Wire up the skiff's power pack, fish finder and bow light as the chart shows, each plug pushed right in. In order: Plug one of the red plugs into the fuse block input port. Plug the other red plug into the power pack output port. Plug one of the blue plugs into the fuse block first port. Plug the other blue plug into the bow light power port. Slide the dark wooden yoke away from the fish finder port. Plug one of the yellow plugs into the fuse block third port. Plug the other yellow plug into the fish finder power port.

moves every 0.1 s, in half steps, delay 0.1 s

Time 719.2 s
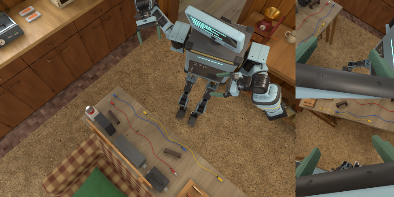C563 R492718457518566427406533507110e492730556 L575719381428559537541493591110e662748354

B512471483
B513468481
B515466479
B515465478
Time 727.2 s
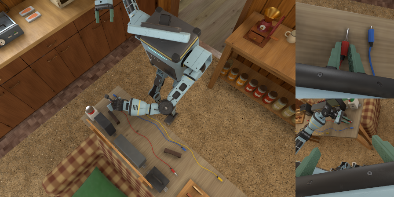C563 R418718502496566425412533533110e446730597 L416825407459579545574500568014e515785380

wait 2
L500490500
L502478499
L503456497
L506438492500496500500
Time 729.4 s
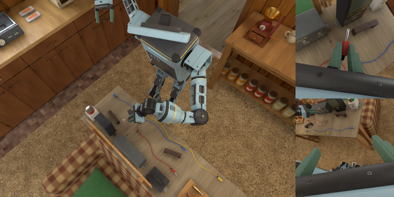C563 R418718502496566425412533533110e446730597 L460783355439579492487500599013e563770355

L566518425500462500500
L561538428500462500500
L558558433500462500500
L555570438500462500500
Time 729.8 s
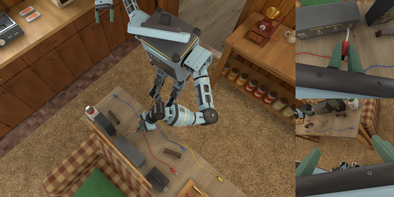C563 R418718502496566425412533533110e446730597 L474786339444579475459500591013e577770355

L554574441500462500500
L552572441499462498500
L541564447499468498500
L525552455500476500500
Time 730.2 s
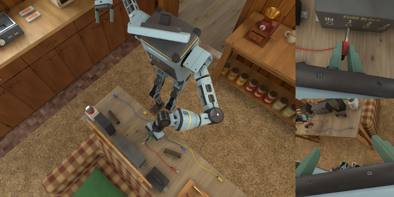C563 R418718502496566425412533533110e446730597 L486801326453579461435500576013e586774358

L508536471500486500500e501506502
L498520484
hold
hold
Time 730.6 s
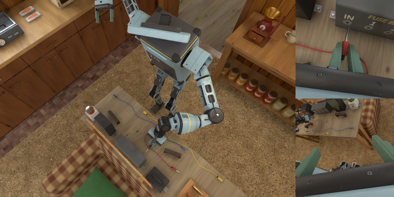C563 R418718502496566425412533533110e446730597 L489809319458579456427500568013e586776359

L500500500
hold
hold
L498504499
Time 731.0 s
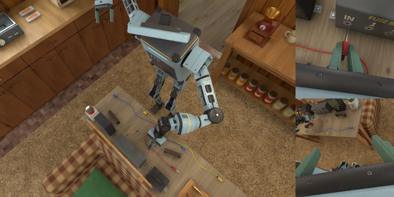C563 R418718502496566425412533534110e446730597 L489810318458579456427500568013e586776359

L494510495
L490518488498500501500
L489522484
L487520483
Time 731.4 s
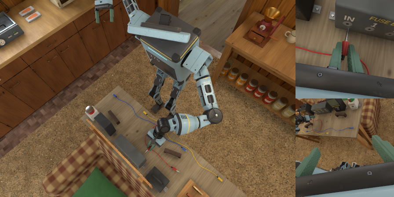C563 R418718502496566425412533534110e446730597 L488812317458579455427500568013e585777359

L487514485500498500500
L488508487
L488502489
L493500491
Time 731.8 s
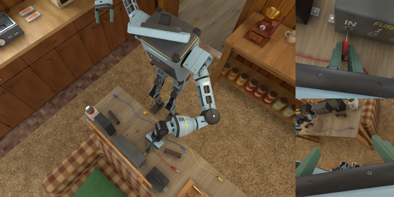C563 R418718502496566425412533534110e446730597 L485815314459579455426500568013e582779359

L494500495
hold
hold
hold
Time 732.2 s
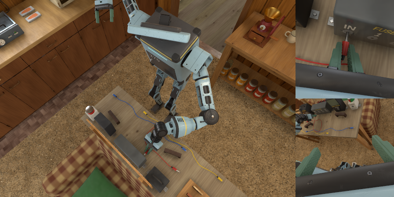C563 R418718502496566425412533534110e446730597 L484815312459579455426500567013e580779358

L497500497
L492500494
L488500487
L482500482
L479500479
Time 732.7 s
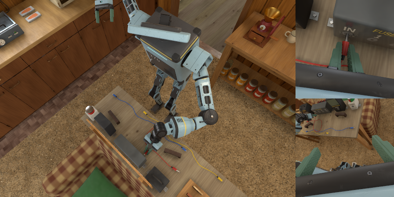C563 R419717502496566425412533533110e446730597 L483815311459579455426500567013e579779358

L479500479
L479500477
L482500482
hold
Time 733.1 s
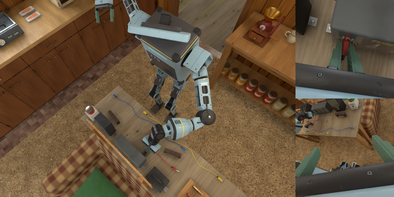C563 R419717502496566425412533533110e446730597 L480815308459580455426500567013e575779358

hold
L491500492
L495500497
L497500497
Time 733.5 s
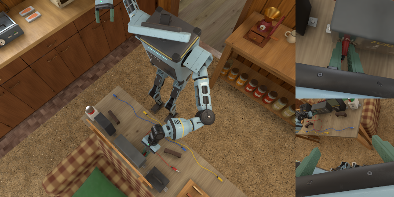C563 R419717502496566425412533533110e446730597 L480815308459580456426500568013e574779358

L495500497
L495500497
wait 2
L498500501
L501500502
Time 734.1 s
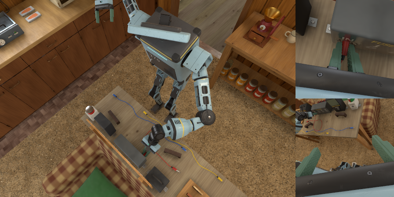C563 R418718502496566425412533533110e446730597 L480815308459579455426500567013e575779358

hold
L501500504
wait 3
L501500502500500500519
hold
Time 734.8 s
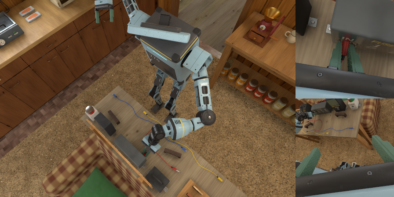C563 R418718502496566425412533534110e446730597 L480815308459579454426500567013e575779358

hold
hold
L500500500
L503490503
L509478508
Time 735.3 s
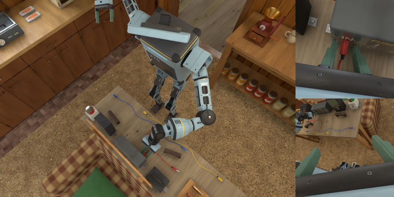C563 R418718502496566425412533533110e446730597 L480815309459579455426500567032e576779358

L516464512500498500500
L522458512500494500500
L528466502500486500500
L533480491500478500503
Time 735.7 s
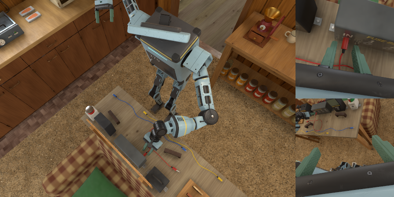C563 R418718502496566425412533533110e446730597 L484807311460579453424500565032e579777358

L534492480500470500500
L536500473500464500500
L538504472500460500500
L538506472500460500504
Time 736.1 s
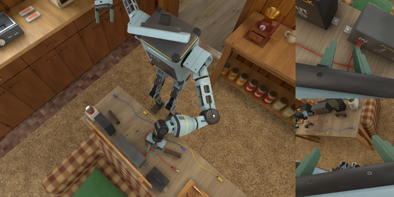C563 R418718502496566425412533533110e446730597 L492806307472579445411500546035e580776358

L538506472500462500500
L538504472500462500500e491496496
L538502472499460498500
L538504472499460498503
